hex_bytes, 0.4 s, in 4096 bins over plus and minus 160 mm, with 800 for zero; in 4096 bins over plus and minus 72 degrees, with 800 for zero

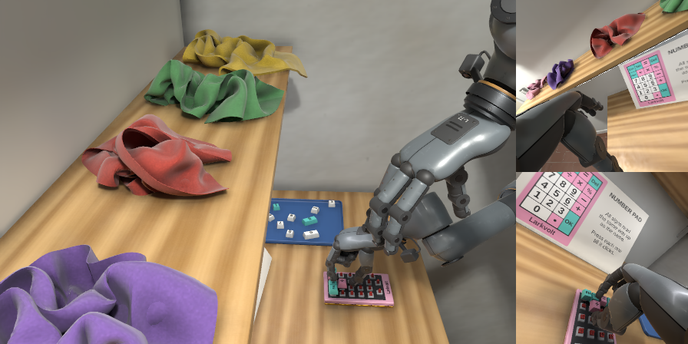R 158 670 794, -19 98 3, -90 -19 39, 12, tips 16 26 123, 25 65 125, 6 44 73, -13 40 65. L 181 322 482, 0 100 0, 95 0 32, 96, tips 17 13 122, 29 -106 123, 6 -107 125, -18 -107 121. Camera 715, -1 47 88, 100 3 0

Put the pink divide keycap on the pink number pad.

81A88D7567CE8097FFE5A7FA8177FF8027ED7FF8008008007FF80080E800800800800800800000800800800800800800800800800800800800
